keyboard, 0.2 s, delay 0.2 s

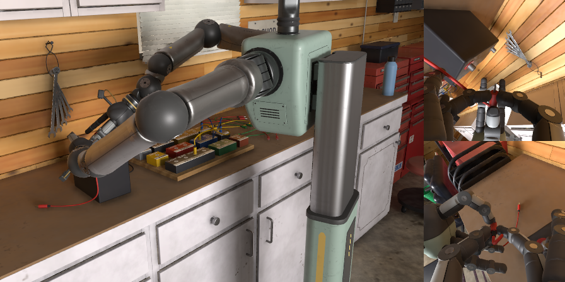R -369 418 1209, -73 61 -31, -26 18 95, 5, tips 0 -13 145, 23 88 140, 0 10 146, -23 88 141. L -390 436 1202, -26 17 95, -64 -77 -4, 5, tips 0 12 128, 23 -79 145, 0 -11 130, -23 -79 145. Base. Camera 658, -1 33 94, 100 2 0

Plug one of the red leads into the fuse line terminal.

R> x5 index 0 -1 1 L> z17 thumb 0 1 0 index 0 -3 -1 middle 0 -2 0 ring 0 -5 -5
